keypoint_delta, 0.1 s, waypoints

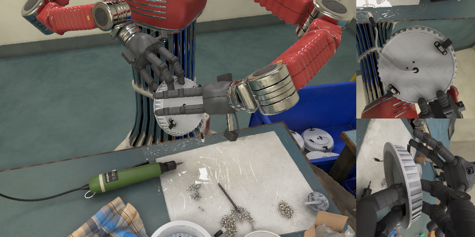R -16 458 570, 64 49 -59, 37 -87 -32, 3, tips 18 -10 145, 18 10 146, -18 10 146, -18 -9 146. L 28 486 530, -57 63 52, -82 -38 -43, 126, tips 18 101 127, 18 -101 129, -18 -101 129, -18 103 128. Camera 689, -1 71 71, 100 1 0

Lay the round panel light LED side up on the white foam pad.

R499500500501494497501502505t501517491i500469482m500469482r500530482 L497470504514536487526519475t500501500i500499498m500499498r500500500
